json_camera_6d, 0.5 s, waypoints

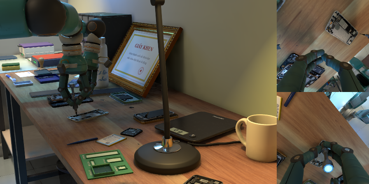R -198 27 1200, 3 97 24, -96 -4 26, 3, tips 0 -10 145, 12 9 146, -12 12 146. L -194 2 1367, -18 98 1, -34 -5 -94, 0, tips 0 4 144, 12 -4 146, -12 -5 146. Base. Camera 391, -2 -97 -25
{"right": {"position": [-0.198, 0.027, 1.200], "rotation": [-0.264, 0.242, -0.934, -0.964, -0.039, 0.263], "gripper": 0.003, "thumb": [0.000, -0.010, 0.145], "index": [0.012, 0.009, 0.146], "middle": [-0.012, 0.012, 0.146]}, "left": {"position": [-0.194, 0.002, 1.367], "rotation": [0.924, 0.166, -0.344, -0.340, -0.055, -0.939], "gripper": 0.000, "thumb": [0.000, 0.004, 0.144], "index": [0.012, -0.004, 0.146], "middle": [-0.012, -0.005, 0.146]}, "base": [0.000, 0.000, 0.000]}

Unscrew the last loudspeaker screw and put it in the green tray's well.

{"right": {"position": [-0.201, 0.026, 1.202], "rotation": [-0.959, 0.091, -0.269, -0.283, -0.226, 0.932], "gripper": 0.000, "thumb": [0.000, 0.010, 0.134], "index": [0.012, -0.003, 0.141], "middle": [-0.012, -0.008, 0.136]}, "left": {"position": [-0.194, 0.003, 1.367], "rotation": [0.924, 0.167, -0.344, -0.340, -0.055, -0.939], "gripper": 0.000, "thumb": [0.000, 0.003, 0.144], "index": [0.012, -0.003, 0.146], "middle": [-0.012, -0.004, 0.145]}, "base": [0.000, 0.000, 0.000]}
